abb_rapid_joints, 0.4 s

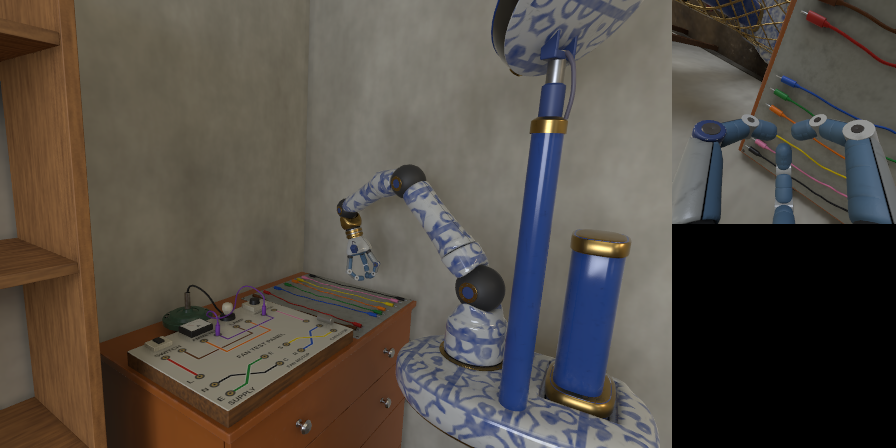R joints 15 40 -9 78 -3 82 -16, 478 -195 1016, -37 0 -93, 92 -10 -37, 18, tips 0 -17 133, 15 9 132, -15 8 133. Torso joints 572. Base. Camera -158 940 1439, 55 -81 -18, -82 -57 4
MoveAbsJ [15.0,40.0,-9.2,78.1,-2.7,82.3,-16.3], vmax, fine, tool0;
g_MoveTo 18.4;
Set_thumb [0.0,-16.9,132.5];
Set_index [15.1,8.5,132.2];
Set_middle [-15.1,8.3,132.6];
Set_torso [572.4];
Set_base [0.0,0.0,0.0];

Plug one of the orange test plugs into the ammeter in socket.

MoveAbsJ [18.7,50.4,-9.1,73.3,-3.7,82.3,-21.1], vmax, fine, tool0;
g_MoveTo 18.1;
Set_thumb [0.0,-16.4,132.7];
Set_index [15.0,9.1,132.7];
Set_middle [-15.2,8.7,133.1];
Set_base [0.1,-0.1,0.0];
